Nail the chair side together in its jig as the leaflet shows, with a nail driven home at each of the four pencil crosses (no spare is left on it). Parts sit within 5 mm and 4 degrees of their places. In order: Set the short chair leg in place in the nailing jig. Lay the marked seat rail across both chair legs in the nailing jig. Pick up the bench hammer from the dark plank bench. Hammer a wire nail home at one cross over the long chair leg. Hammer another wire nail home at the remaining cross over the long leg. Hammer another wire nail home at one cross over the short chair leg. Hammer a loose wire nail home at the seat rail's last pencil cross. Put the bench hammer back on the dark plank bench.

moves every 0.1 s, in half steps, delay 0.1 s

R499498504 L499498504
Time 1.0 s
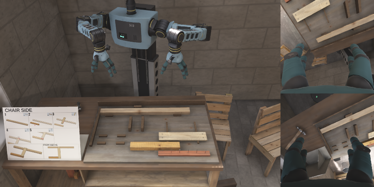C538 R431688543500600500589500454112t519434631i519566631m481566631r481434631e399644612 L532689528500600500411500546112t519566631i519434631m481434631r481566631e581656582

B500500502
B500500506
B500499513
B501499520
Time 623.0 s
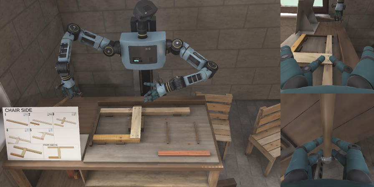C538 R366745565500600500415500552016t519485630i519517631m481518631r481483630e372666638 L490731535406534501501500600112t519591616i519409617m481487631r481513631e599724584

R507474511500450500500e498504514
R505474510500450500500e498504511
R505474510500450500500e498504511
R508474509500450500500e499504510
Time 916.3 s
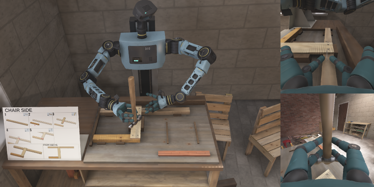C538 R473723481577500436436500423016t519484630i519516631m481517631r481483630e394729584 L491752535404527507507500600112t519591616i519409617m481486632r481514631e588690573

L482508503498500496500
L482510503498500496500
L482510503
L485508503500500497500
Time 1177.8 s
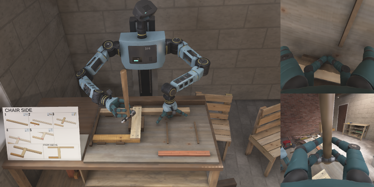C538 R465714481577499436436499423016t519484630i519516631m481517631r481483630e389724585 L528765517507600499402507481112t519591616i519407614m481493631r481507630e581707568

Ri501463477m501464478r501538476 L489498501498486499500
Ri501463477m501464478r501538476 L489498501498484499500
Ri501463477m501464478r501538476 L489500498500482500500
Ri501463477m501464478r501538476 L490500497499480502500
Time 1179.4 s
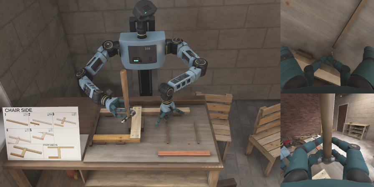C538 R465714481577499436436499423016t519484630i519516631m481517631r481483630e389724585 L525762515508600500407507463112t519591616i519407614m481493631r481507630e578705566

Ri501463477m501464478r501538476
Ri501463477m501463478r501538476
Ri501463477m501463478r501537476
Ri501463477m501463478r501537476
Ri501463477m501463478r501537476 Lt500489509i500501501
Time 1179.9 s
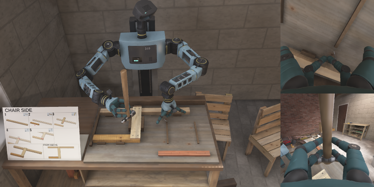C538 R465714481577499436436499423016t518484630i519516631m481517631r481483630e389724585 L526760514508600500406508466112t519591616i519407614m481493631r481507630e578705567

Ri501463477m501463478r501537476 Lt500479514i500507506
Ri501463477m501463478r501537476 Lt500477513i500513511
Ri501463477m501463478r501537476 Lt500475511i500510508
Lt500471509i500514510
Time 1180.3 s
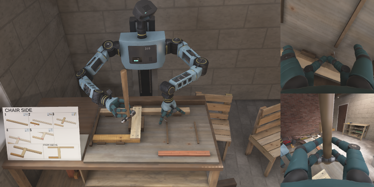C538 R465714481577499436436499423016t518484630i519516631m481517631r481483630e389724585 L526760514508600500406508466112t519567630i519416622m481493631r481507630e578705566

Lt500471506i500515509
Lt500470503i500515509
Lt500470499i500516508
Lt500471496i500516507
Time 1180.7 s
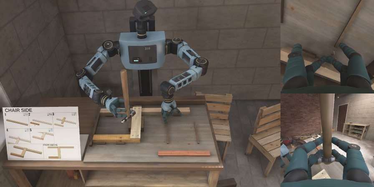C538 R465714481577499436436499423016t518484630i519516631m481517631r481483630e389724585 L526760514508600500406508466081t519530637i519432632m481493631r481507630e578705566

Lt500477494i500516506
Li500517505
Li500517504
Li500514503
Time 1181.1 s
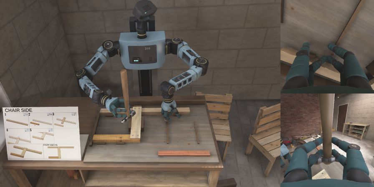C538 R465714481577499436436499423016t518484630i519516631m481517631r481483630e389724585 L526760514508600500406508466043t519508631i519448638m481493631r481507630e578705566

Li500512502
Li500509501
L495500506499494502500
L488500508499488504500
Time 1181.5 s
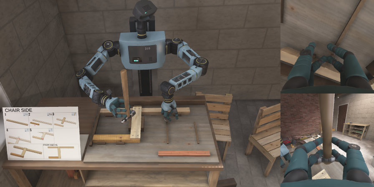C538 R465714481577499436436499423016t518484630i519516631m481517631r481483630e389724585 L526760514508600500406507466028t519507631i519462640m481493631r481507630e578705566

L481500510498482506500i500503500
L477500512498476509500i500503500
L474502512498474509500i500503500
L475504513498476509500i500503500
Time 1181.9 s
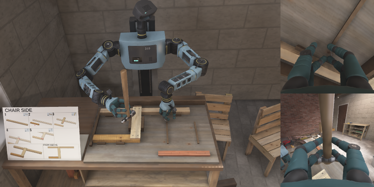C538 R465714481577499436436499423016t518484630i519516631m481517631r481483630e389724585 L522760516504600500411503455025t519507631i519466640m481493631r481507630e578705566

L480506512498480506500i500503500
L487508510499484504500
L493508508500486503500i500503500
L495508506500490500500
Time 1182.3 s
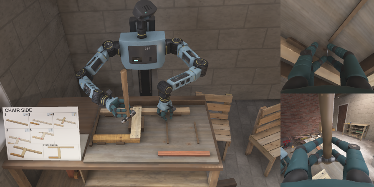C538 R465714481577499436436499423016t518484630i519516631m481517631r481483630e389724585 L518762517501600499418500443022t519507631i519469641m481493631r481507630e578707567

L498506506500494500500
hold
L500500503i500501500
Li500501500
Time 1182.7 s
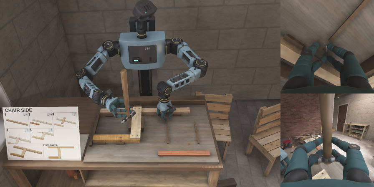C538 R465714481577499436436499423016t518484630i519516631m481517631r481483630e389724585 L518763518501600499419500441020t519507631i519471641m481493631r481507630e577707567

Li500501500
Li500493499
Li500495499
Li500502500
Li500507500
Li500508500
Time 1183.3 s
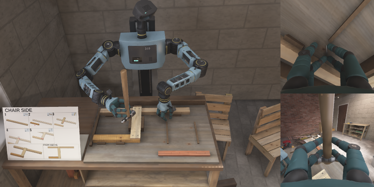C538 R465714481577499436436499423016t518484630i519516631m481517631r481483630e389724585 L518763518501600499419500441024t519507631i519467640m481493631r481507630e577707567

Li500504499
Li500502499
Li500502499
Li500504499
Li500505499
Li500505499
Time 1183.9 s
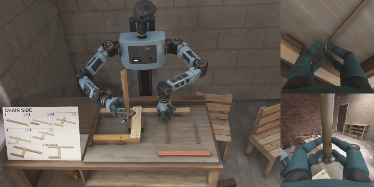C538 R465714481577499436436499423016t518484630i519516631m481517631r481483630e389724585 L518763518501600499419500441012t519507631i519478638m481493631r481507630e577707567

Li500504499
Rt501525488m500463477 Li500504499
Li500503499
Li500503499
Li500503499
L500500503i500503498
L500504503i500503498
L500506503i500503498
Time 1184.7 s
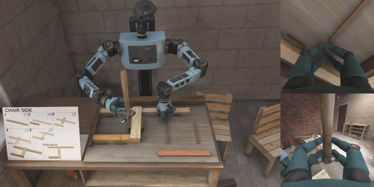C538 R465714481577499436436499423016t519484630i519516631m481517631r481483630e389724585 L518763518501600499419500441006t519507631i519485636m481493631r481507630e577708567

L500506503i500504498
L502504501i500504498
Li500504498
Li500504498
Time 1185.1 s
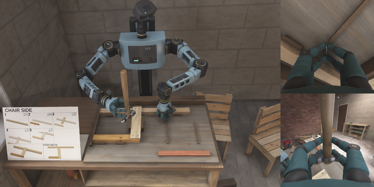C538 R465714481577499436436499423016t519484630i519516631m481517631r481483630e389724585 L518764518501600499419500441001t519506630i519489634m481493631r481507630e577708567

Lt499501500i500504497
L500500503
Li500503497
hold
Li500502499
L500500506t501500500
L501500508t501499500i500501500
L501502508
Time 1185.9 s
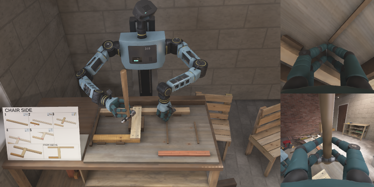C538 R465714481577499436436499423016t519484630i519516631m481517631r481483630e389724585 L518765518501600499419500441000t518507630i519493630m481493631r481507630e577708567

hold
L500502503
L500502503500498500500
L500502503
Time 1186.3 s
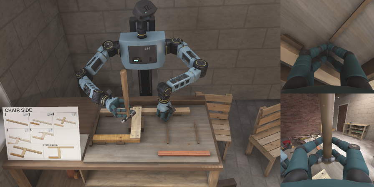C538 R465714481577499436436499423016t519484630i519516631m481517631r481483630e389724585 L518765518501600499419500441000t519507631i519492631m481493631r481507630e578708567

L500502503500490500500
L500500503500482500500
L500500503500476500500
L502498501500472500500
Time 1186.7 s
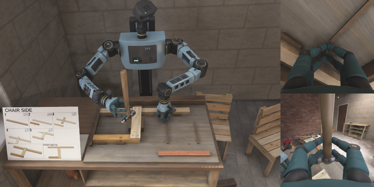C538 R465714481577499436436499423016t519484630i519516631m481517631r481483630e389724585 L518766518501600499423500437000t519507631i519492631m481493631r481507630e577709567

L500498500500472500500
L499498502500472500500
L499498502500472500500
L500498503500472500500
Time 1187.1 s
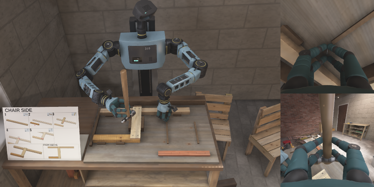C538 R465714481577499436436499423016t519484630i519516631m481517631r481483630e389724585 L518766518501600500434500424000t519507631i519492631m481493631r481507630e577709567

L500498503500472500500
L500500503500472500500
L500500500500472500500
L500498500500472500500
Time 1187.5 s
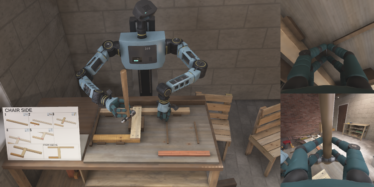C538 R465714481577499436436499423016t519484630i519516631m481517631r481483630e389724585 L517766518501600500451501413000t519507631i519492631m481493631r481507630e577709566

L500498500500472500500
L500498503498472499500
L502500501498472499500
L502498501499472502500
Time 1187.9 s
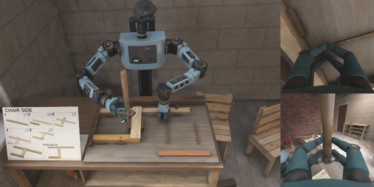C538 R465714481577499436436499423016t519484630i519516631m481517631r481483630e389724585 L517766518501600500465501406000t519507631i519492631m481493631r481507630e576709566

L502498501499472502500
L502498501500472500500
L500500500500472500500
L500498500500472500500
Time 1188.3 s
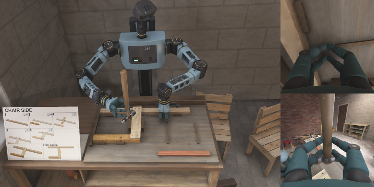C538 R465714481577499436436499423016t519484630i519516631m481517631r481483630e389724585 L517766518501600500482500402000t519507631i519492631m481493631r481507630e576710566

L502498501500478500500
L500496503500486500500
L500494503
L500490503500500500500
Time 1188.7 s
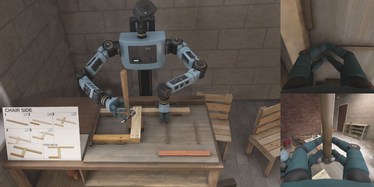C538 R465714481577499436436499423016t519484630i519516631m481517631r481483630e389724585 L517766517501600501495501400000t519507631i519492631m481493631r481507630e576710566

L497488500498516499500
L491486498498536499500
L488486495498552499500
L488484495500560500500
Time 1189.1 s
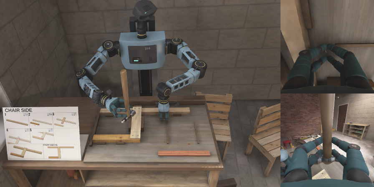C538 R465714481577499436436499423016t519484630i519516631m481517631r481483630e389724585 L516764517501600500483500401000t519507631i519492631m481493631r481507630e575709566

L485484495500562500500
L485484495500562500500
L487486497500560500500
L490486497500554500500
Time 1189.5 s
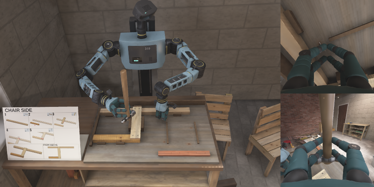C538 R465714481577499436436499423016t519484630i519516631m481517631r481483630e389724585 L514761515502600500448501415000t519507631i519492631m481493631r481507630e572707564

L494490498498538499500
L497494500
hold
hold
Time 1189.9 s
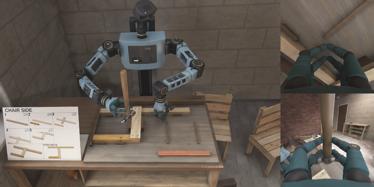C538 R465714481577499436436499423016t519484630i519516631m481517631r481483630e389724585 L513760515502600499431501428000t519507631i519492631m481493631r481507630e571706564

hold
L499500502500516503500
L497502500499534504500
L497504497498550506500
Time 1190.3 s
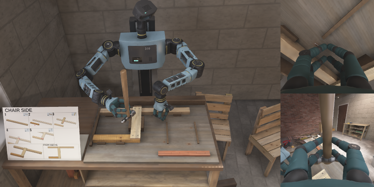C538 R465714481577499436436499423016t519484630i519516631m481517631r481483630e389724585 L512760515501600499427500432000t519507631i519492631m481493631r481507630e571706564

L497506497495558506500
L494506498495562506500
L494506498495564506500
L494506498496560505500
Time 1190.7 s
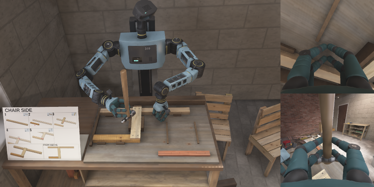C538 R465714481577499436436499423016t519484630i519516631m481517631r481483630e389724585 L511761514496600497406496466000t519507631i519492631m481493631r481507630e572707564

L496506499496550505500
L497504500497532503500
L500500503499516502500
hold
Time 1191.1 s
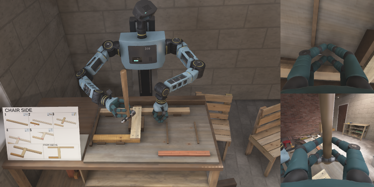C538 R465714481577499436436499423016t519484630i519516631m481517631r481483630e389724585 L510762513494600496401493489000t519507631i519492631m481493631r481507630e573708565

L500498503
hold
Lt500509500i500492500
Lt500515501
Lt500523504i500485504
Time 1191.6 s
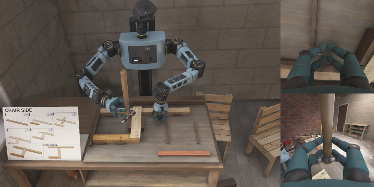C538 R465714481577499436436499423016t519484630i519516631m481517631r481483630e389724585 L510762513494600497401493490001t519508631i519492631m481493631r481507630e573708565

Lt500529504i500484504
Lt500529501i500484503
Lt500529498i500484502
Lt500529494i500484501
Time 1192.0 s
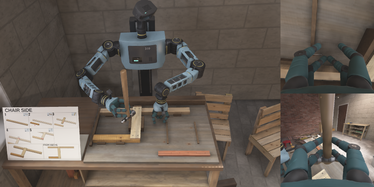C538 R465714481577499436436499423016t519484630i519516631m481517631r481483630e389724585 L510762513494600496401493490049t519540635i519475634m481493631r481507630e573708565

Lt500528491i500483500
Lt500527488i500483499
Lt500521489i500483498
Lt500515491i500483497
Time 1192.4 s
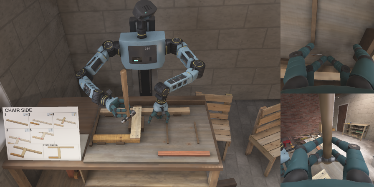C538 R465714481577499436436499423016t519484630i519516631m481517631r481483630e389724585 L510762513494600496401493490108t519579624i519454635m481493631r481507630e573708565

Lt500510493i500484496
Li500484495
Li500484494
Li500484493
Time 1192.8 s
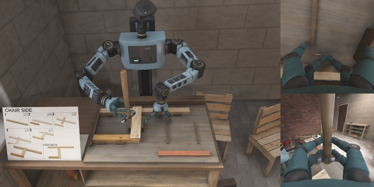C538 R465714481577499436436499423016t519484630i519516631m481517631r481483630e389724585 L510762513494600496401493490112t519591616i519435631m481493631r481507630e573708565

Li500485492
Li500486492
Li500489493
Li500492495
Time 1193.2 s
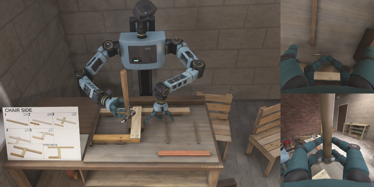C538 R465714481577499436436499423016t519484630i519516631m481517631r481483630e389724585 L510762513494600496401493490112t519592615i519420623m481493631r481507630e573708565

Li500493495
L502502501500498500500i500494496
L502508501500494500500i500495497
L502512501500492500500
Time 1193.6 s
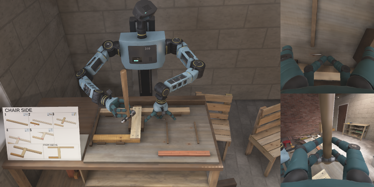C538 R465714481577499436436499423016t519484630i519516631m481517631r481483630e389724585 L510762513494600497401493490112t519592615i519411617m481493631r481507630e573708565

L502514501500492500500i500499499
L502510501500494500500
L503506503i500499499
L507502504
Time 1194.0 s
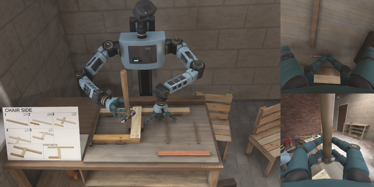C538 R465714481577499436436499423016t519484630i519516631m481517631r481483630e389724585 L510765513494600497401493485112t519592615i519408615m481493631r481507630e572709565

L510502503
L512500505
L513500506
L516498506
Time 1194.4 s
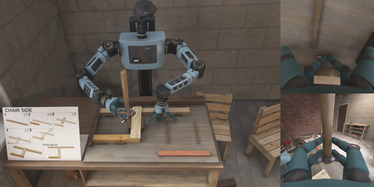C538 R465714481577499436436499423016t519484630i519516631m481517631r481483630e389724585 L512766513494600496401493485112t519592615i519407615m481493631r481507630e573709565

L517498504
L517498504
L516498506
L518498507
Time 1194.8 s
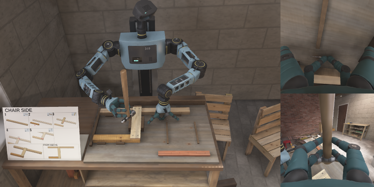C538 R465714481577499436436499423016t519484630i519516631m481517631r481483630e389724585 L515765513494600496401493485112t519592615i519407615m481493631r481507630e576709566

L518500507
L516500506
L517498504
L517498504
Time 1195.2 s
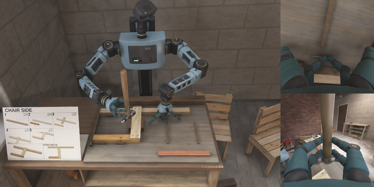C538 R465714481577499436436499423016t519484630i519516631m481517631r481483630e389724585 L518766514494600496401493485112t519592615i519407615m481493630r481507631e579709567

L518498507
L516498506
L515498505
L510500503
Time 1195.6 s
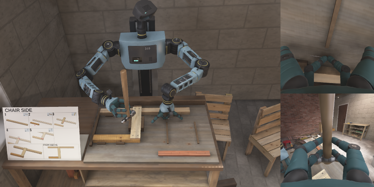C538 R465714481577499436436499423016t519484630i519516631m481517631r481483630e389724585 L521765515494600496401493485112t519592615i519407615m481493630r481507631e581709569

L505500504
hold
hold
hold
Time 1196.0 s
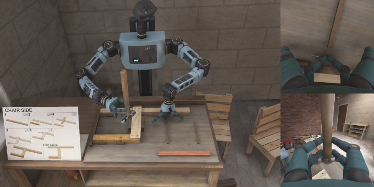C538 R465714481577499436436499423016t519484630i519516631m481517631r481483630e389724585 L521766515494600497401493485112t519592615i519407615m481493630r481507631e581709569

L499498504500508500500
L498498506500514500500
L496498505500520500500
L495498506500522500500
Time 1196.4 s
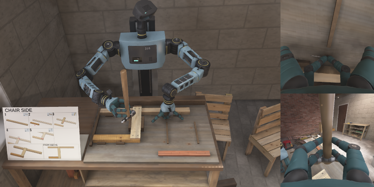C538 R465714481577499436436499423016t519484630i519516631m481517631r481483630e389724585 L521766515494600497401493492112t519592615i519407615m481493630r481507631e581709569

L495498506499524502500
L495498506499524502500
L499498504500518500500
L503498503500512500500
